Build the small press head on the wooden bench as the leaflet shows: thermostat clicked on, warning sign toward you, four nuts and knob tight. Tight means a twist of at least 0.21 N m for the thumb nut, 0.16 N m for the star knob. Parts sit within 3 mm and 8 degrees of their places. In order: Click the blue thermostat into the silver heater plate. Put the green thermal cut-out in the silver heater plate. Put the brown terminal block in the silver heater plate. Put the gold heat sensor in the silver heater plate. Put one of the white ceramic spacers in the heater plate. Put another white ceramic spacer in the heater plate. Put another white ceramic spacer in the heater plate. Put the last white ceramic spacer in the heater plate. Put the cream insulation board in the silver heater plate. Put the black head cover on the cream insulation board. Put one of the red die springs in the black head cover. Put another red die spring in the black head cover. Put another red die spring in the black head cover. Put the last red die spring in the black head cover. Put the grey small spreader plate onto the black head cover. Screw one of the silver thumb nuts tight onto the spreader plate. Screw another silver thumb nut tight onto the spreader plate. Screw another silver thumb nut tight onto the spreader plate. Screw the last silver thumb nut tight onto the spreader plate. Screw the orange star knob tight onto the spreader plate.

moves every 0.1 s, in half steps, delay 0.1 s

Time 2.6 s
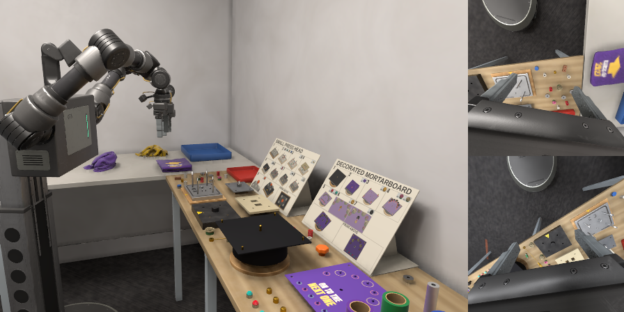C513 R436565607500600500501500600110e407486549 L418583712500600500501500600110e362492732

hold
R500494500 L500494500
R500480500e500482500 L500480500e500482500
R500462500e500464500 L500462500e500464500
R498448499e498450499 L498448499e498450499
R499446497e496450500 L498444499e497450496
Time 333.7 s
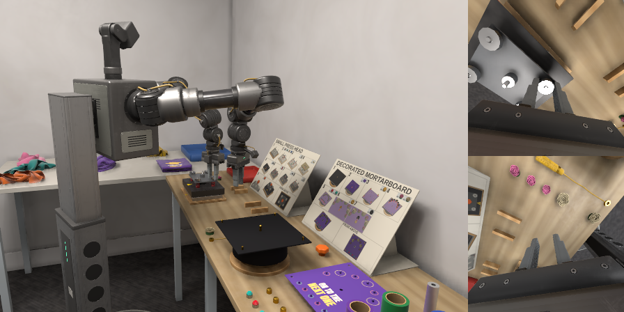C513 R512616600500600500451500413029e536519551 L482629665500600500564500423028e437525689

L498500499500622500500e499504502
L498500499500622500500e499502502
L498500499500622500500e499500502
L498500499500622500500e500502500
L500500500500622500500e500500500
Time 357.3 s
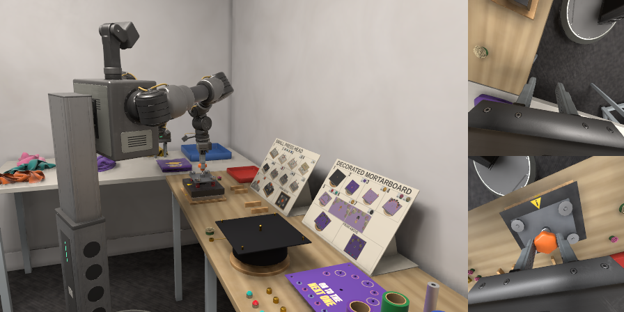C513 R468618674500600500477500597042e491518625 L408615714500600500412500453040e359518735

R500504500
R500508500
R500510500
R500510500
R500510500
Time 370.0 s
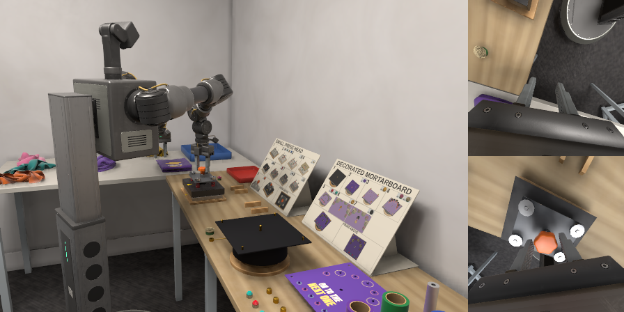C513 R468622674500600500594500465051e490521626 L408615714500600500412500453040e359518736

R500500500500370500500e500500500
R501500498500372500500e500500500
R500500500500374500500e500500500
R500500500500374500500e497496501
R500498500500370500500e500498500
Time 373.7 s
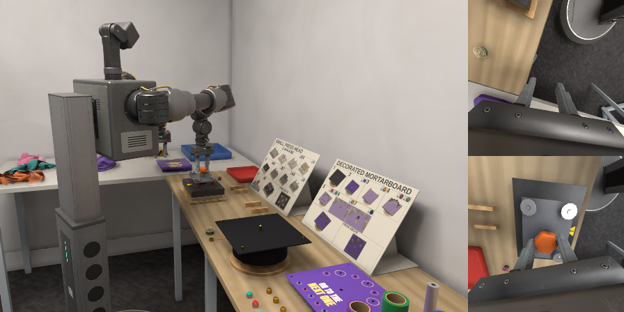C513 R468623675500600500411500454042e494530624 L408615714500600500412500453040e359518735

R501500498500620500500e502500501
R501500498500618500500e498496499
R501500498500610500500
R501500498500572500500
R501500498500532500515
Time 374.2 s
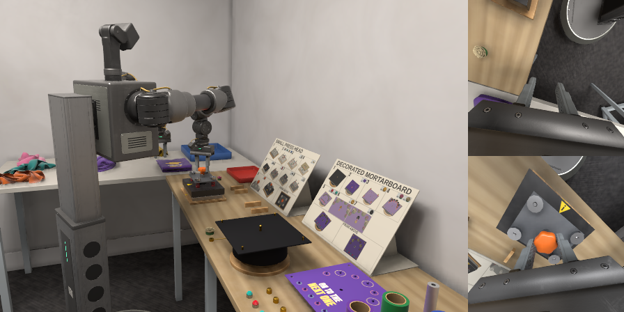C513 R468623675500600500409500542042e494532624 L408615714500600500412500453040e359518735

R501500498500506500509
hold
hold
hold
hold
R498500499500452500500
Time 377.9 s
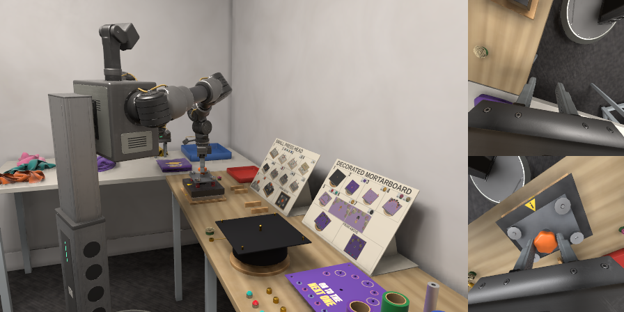C513 R468622675500600500494500600042e489519626 L408615713500600500412500453040e359518735

R500500500500594500500
R500500500500622500500
R500500500500628500500
R500500500500628500500
R500500500500628500500
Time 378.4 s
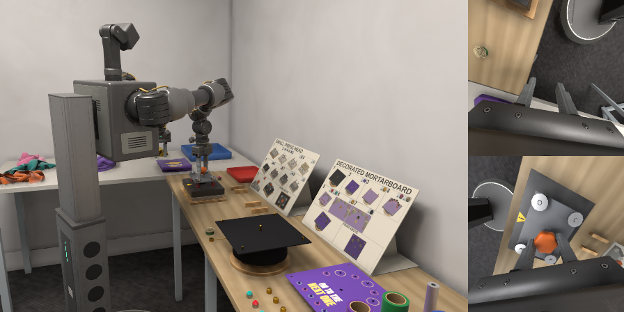C513 R468622674500600500571500571042e493527625 L408615713500600500412500453040e359518735

R500500500500626500500e511526496
R500500500500628500500e505512498
R500500500500628500500e500500500
R500500500500626500500e500498500
R500500500500628500500e503504499
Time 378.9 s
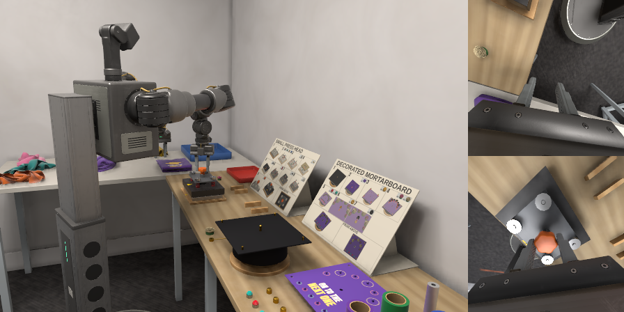C513 R468622674500600500596500471042e494530625 L408615713500600500412500453040e359518735

R500500500500628500500e503502499
R500500500500626500500e500498500
R501500498500628500500e501498498
R501500498500628500500e503496499
R501500498500628500500
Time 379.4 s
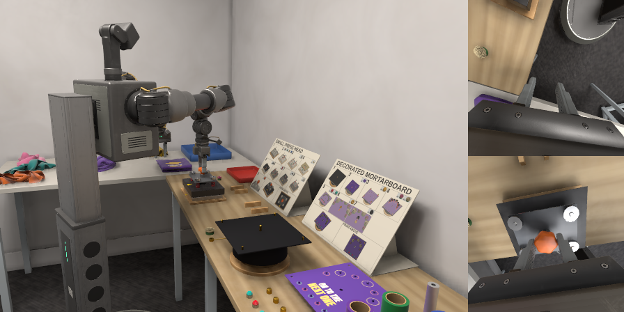C513 R468622675500600500518500402042e494530624 L408616714500600500412500453040e359518735

R501500498500628500500e503502499
R501500498500628500500e500496500
R501500498500628500500e498496499
R501500498500628500500e499498502
R501500498500628500500e500498500
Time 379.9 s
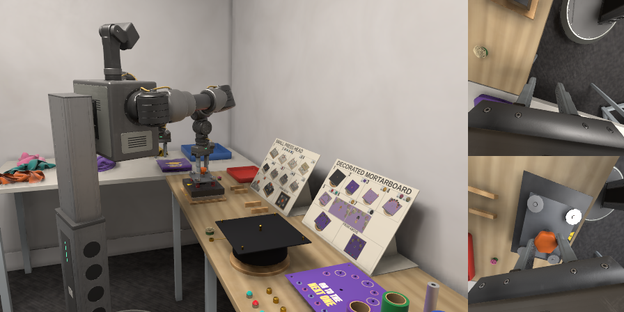C513 R468622675500600500422500438042e494530624 L408616714500600500412500453040e359518735

R501500498500630500500e500498500
R501500498500628500500
R501500498500620500500e503508499
R501500498500580500500
R501500498500534500514
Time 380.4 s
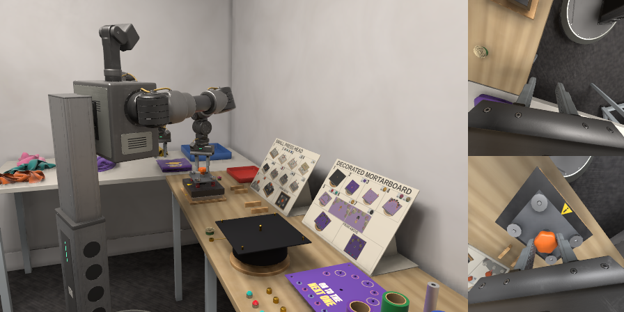C513 R468623675500600500407500537042e494531624 L408615714500600500412500453040e359517736

R501500498500506500509
hold
hold
hold
hold
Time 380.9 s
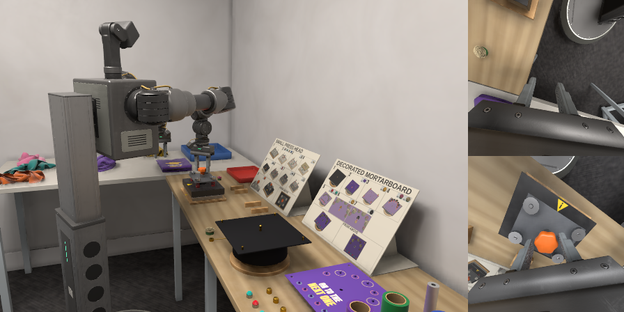C513 R468623674500600500410500543051e494531624 L408615713500600500412500453040e359518736

R498498499500454500500
R500500500500406500500
R500500500500380500500e488470505
R500500500500378500500
R500498500500378500500
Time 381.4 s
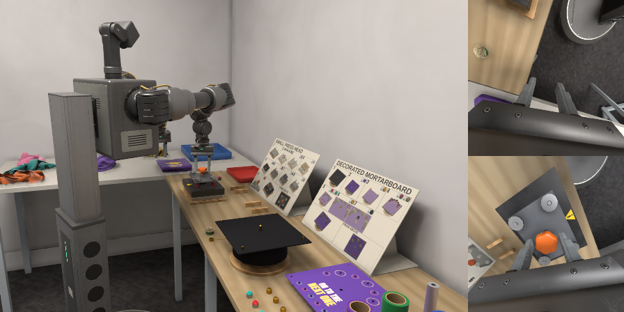C513 R468623674500600500404500474051e493526625 L408615714500600500412500453040e359518736

R500498500500378500500e483466507
R498500499500378500500
R500498500500378500500e489478504
R498500499500378500500e500498500
R500500500500378500500
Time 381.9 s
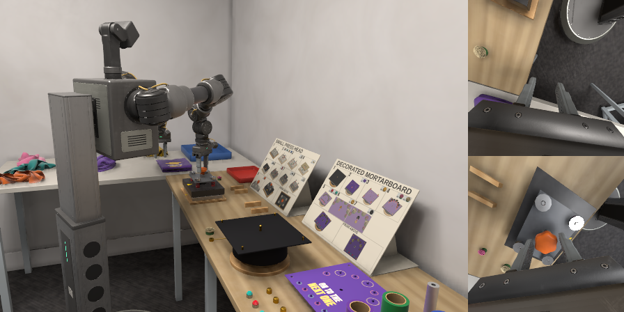C513 R468622675500600500474500403051e490521626 L408615713500600500412500453040e359518736

R501500498500376500500e500498500
R500498500501378498500e500502500
R500500500502378501500
R500500500500378500500e500500500
R501500498500378500500e503502499
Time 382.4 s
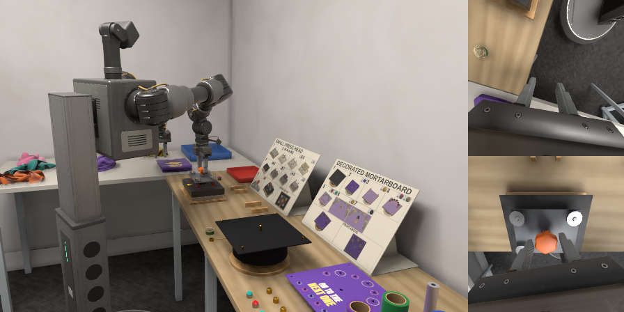C513 R468623675500600500571500430051e490520626 L408615713500600500412500453040e359518736

R501500498500378500500e505508498
R500500500500376500500
R500500500500378500500e500500500
R500498500500378500500e500502500
R500500500500386500486e506502496
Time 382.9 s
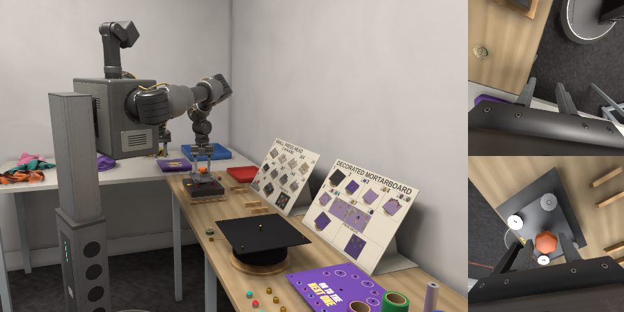C513 R468623674500600500597500526051e490521626 L408615714500600500412500453040e359518736

R500500500500422500500
hold
hold
hold
hold
R500500500500548500490
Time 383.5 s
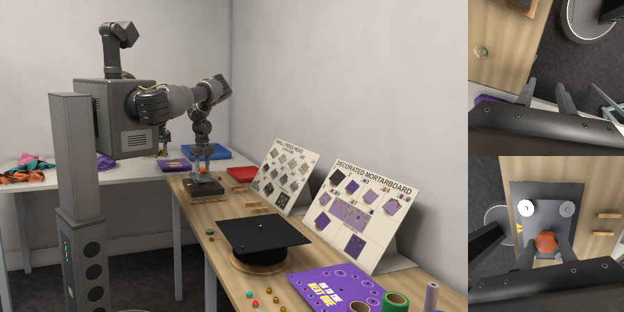C513 R468623674500600500582500557042e490520626 L408615713500600500412500453040e359518736

R500500500500594500500
R500500500502622501500
R500500500502624501500
R500500500500624500500
R500500500500624500500
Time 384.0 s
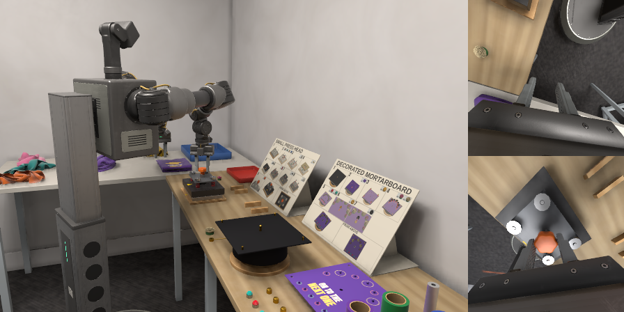C513 R468623674500600500595500468042e493528625 L408615713500600500412500453040e359518736

R500500500500624500500e507514499
R500500500500624500500e500502500
R500500500500624500500e499494502
R501500498500626500500e503500499
R501500498500626500500e504504500
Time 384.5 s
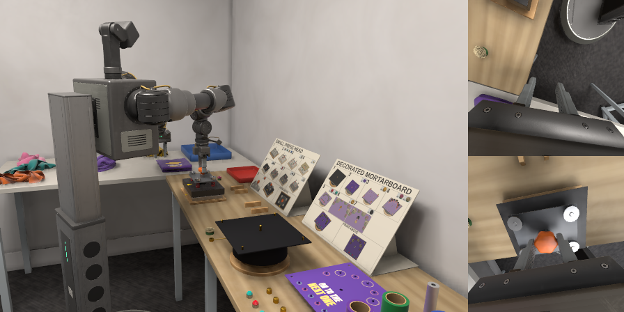C513 R468623675500600500519500402042e494530625 L408615714500600500412500453040e359518736

R501500498500626500500e501502498
R501500498500624500500e500498500
R501500498500622500500e502500501
R501500498500624500500e502498501
R501500498500626500500e502500501
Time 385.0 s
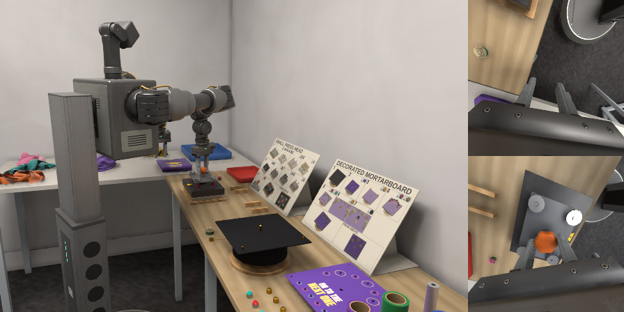C513 R468623675500600500423500436042e494530624 L408615714500600500412500453040e359518736

R501500498500624500500e500498500
R501500498500616500500
R501500498500576500500
R501500498500534500500
hold
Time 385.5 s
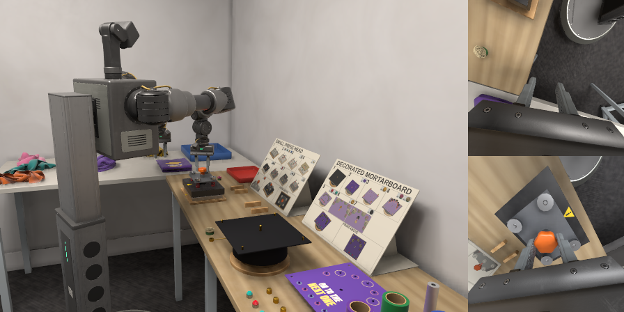C513 R468623675500600500400500507042e494532624 L408615714500600500412500453040e359518736

hold
hold
R501500498500514500500e499490502
R501500498500530500500e496482503
R501500498500540500500
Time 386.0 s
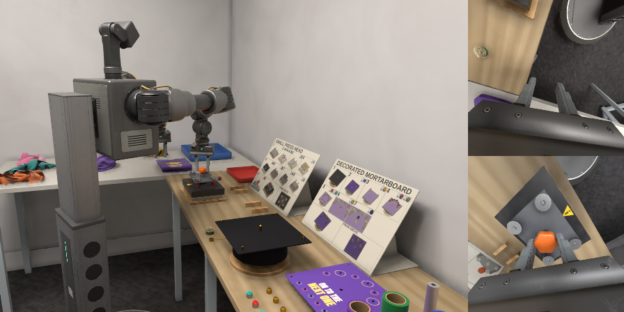C513 R468623675500600500401500516042e494530624 L408615714500600500412500453040e359518736

R501500498500538500500
R501500498500526500500
hold
hold
hold
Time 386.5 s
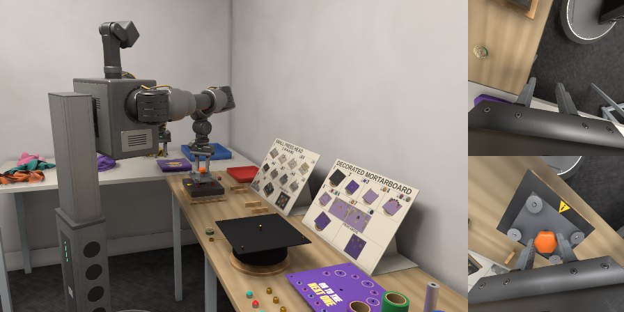C513 R468623675500600500406500534042e494531624 L408616714500600500412500453040e359518736

R501500498500514500500
R501500498500524500500
R501500498500522500500
hold
hold
